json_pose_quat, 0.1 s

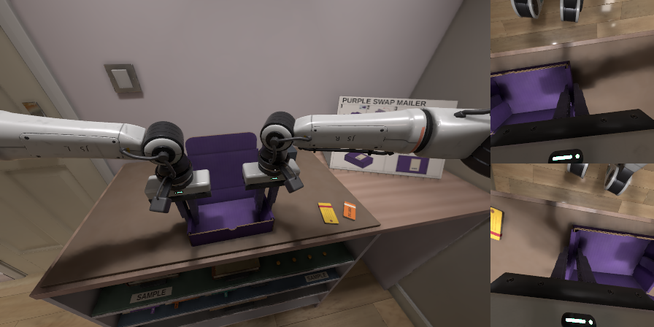R 477 -43 44, 10 4 -99, -22 98 2, 20. L 433 157 39, 10 3 -99, -22 98 0, 9. Base. Camera 157 2 436, 81 2 -59, 3 -100 0
{"right": {"position": [0.477, -0.043, 0.044], "rotation": [0.051, -0.110, 0.993, 0.016], "gripper": 0.020}, "left": {"position": [0.433, 0.157, 0.039], "rotation": [0.054, -0.111, 0.992, 0.007], "gripper": 0.009}, "base": [0.000, 0.000, 0.000]}

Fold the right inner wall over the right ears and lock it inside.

{"right": {"position": [0.478, -0.045, 0.042], "rotation": [0.052, -0.111, 0.992, 0.006], "gripper": 0.000}, "left": {"position": [0.433, 0.159, 0.034], "rotation": [0.051, -0.110, 0.993, 0.011], "gripper": 0.000}}
